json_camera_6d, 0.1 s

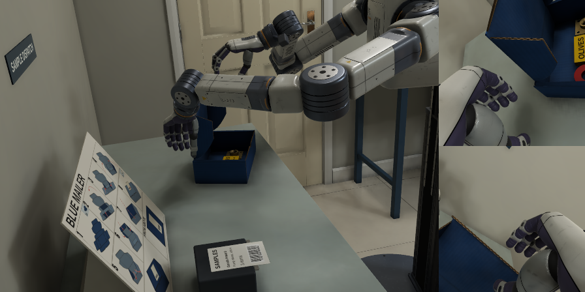R 23 -210 1389, -40 83 38, -91 -35 -20, 47, tips 15 16 125, 21 77 126, 4 78 125, -12 78 122, -28 81 109. L -82 7 1278, 9 92 39, 41 32 -85, 47, tips 15 -16 124, 21 -77 126, 4 -78 125, -13 -78 122, -28 -80 109. Base. Camera 1440, -9 -92 -39
{"right": {"position": [0.023, -0.210, 1.389], "rotation": [0.030, 0.425, -0.905, -0.915, -0.353, -0.197], "gripper": 0.047, "thumb": [0.015, 0.016, 0.125], "index": [0.021, 0.077, 0.126], "middle": [0.004, 0.078, 0.125], "ring": [-0.012, 0.078, 0.122], "little": [-0.028, 0.081, 0.109]}, "left": {"position": [-0.082, 0.007, 1.278], "rotation": [0.907, -0.234, 0.350, 0.412, 0.319, -0.853], "gripper": 0.047, "thumb": [0.015, -0.016, 0.124], "index": [0.021, -0.077, 0.126], "middle": [0.004, -0.078, 0.125], "ring": [-0.013, -0.078, 0.122], "little": [-0.028, -0.080, 0.109]}, "base": [0.000, 0.000, 0.000]}

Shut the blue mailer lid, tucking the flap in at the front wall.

{"right": {"position": [-0.016, -0.210, 1.365], "rotation": [0.043, 0.395, -0.918, -0.984, -0.143, -0.107], "gripper": 0.046, "thumb": [0.015, 0.016, 0.125], "index": [0.021, 0.078, 0.126], "middle": [0.004, 0.078, 0.125], "ring": [-0.013, 0.079, 0.122], "little": [-0.028, 0.081, 0.109]}, "left": {"position": [-0.082, 0.007, 1.278], "rotation": [0.907, -0.235, 0.350, 0.412, 0.319, -0.853], "gripper": 0.047, "thumb": [0.015, -0.015, 0.125], "index": [0.021, -0.077, 0.126], "middle": [0.004, -0.078, 0.125], "ring": [-0.013, -0.078, 0.122], "little": [-0.027, -0.080, 0.109]}, "base": [0.000, 0.000, 0.000]}
